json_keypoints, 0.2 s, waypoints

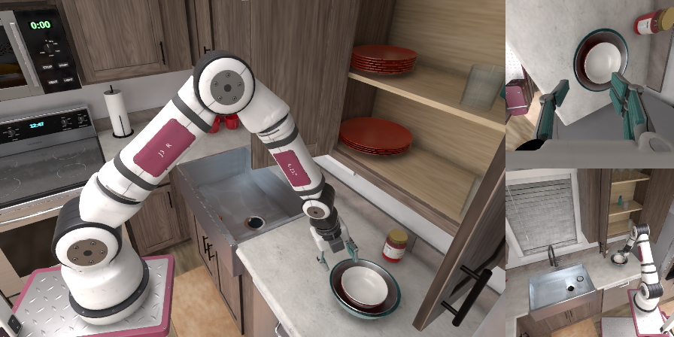R 161 -576 225, 4 -36 -93, 8 -93 36, 70. Camera -382 -264 912, 83 -11 -55, -14 -99 -1
{"arm": {"points": [157.0, -533.5, 337.2, 157.6, -534.2, 209.0, 165.0, -618.0, 241.2]}}

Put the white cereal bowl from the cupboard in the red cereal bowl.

{"done": true}
